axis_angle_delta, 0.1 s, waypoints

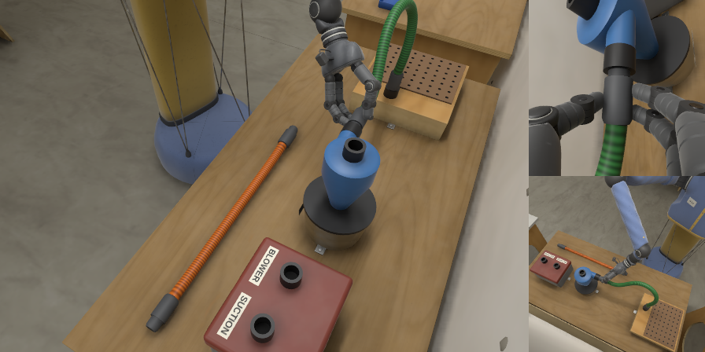R 936 -142 253, 76 -28 -58, -64 -22 -73, 30, tips 0 -26 176, 15 27 178, -15 26 178. Base. Camera 1300 -775 904, -45 42 -79, 67 74 1

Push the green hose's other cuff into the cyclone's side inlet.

position: 0.9 -2.2 -0.1; rotation: -0.82 -0.43 -0.38 0.2; gripper: 1.5; thumb: 0.0 3.2 -1.4; index: 0.0 -2.7 -1.1; middle: 0.0 -2.6 -1.0
base: 0.0 0.0 0.1
